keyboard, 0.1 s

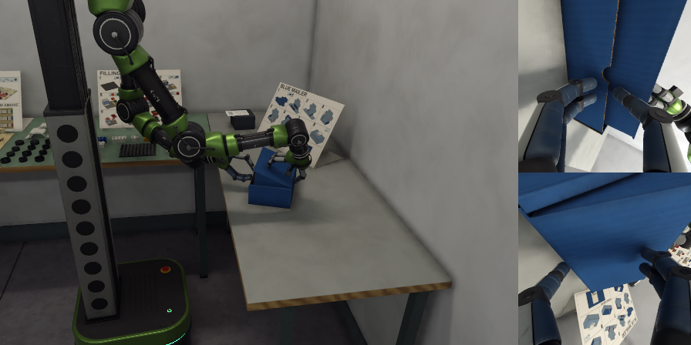R 116 706 1375, -37 74 57, -84 -53 14, 98, tips 0 -58 146, 12 57 147, -12 57 147. L -8 732 1409, 88 45 -14, 45 -89 -7, 22, tips 0 20 145, 12 -19 147, -12 -18 146. Base. Camera 1613, 2 46 89, 100 -4 0

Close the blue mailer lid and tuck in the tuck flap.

R> x1 L> z6
